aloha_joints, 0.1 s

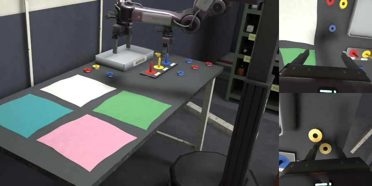R joints 24 6 5 43 -8 -67 -14, 535 -294 12, 0 0 -100, 25 -97 0, 56. L joints 22 -4 23 77 -65 -103 44, 521 266 185, 0 0 -100, 0 -100 0, 110. Torso joints 942. Base. Camera -303 1568 671, 43 -80 -43, -86 -51 8
[0.382, -0.062, 0.407, 1.335, -1.135, -1.793, 0.764, 1.00, 0.423, 0.101, 0.088, 0.746, -0.145, -1.171, -0.239, 0.51, 0.942, 0.000, 0.000, 0.000]

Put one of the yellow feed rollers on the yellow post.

[0.384, -0.061, 0.406, 1.333, -1.134, -1.793, 0.764, 1.00, 0.427, 0.101, 0.088, 0.733, -0.144, -1.163, -0.240, 0.27, 0.942, 0.000, 0.000, 0.000]
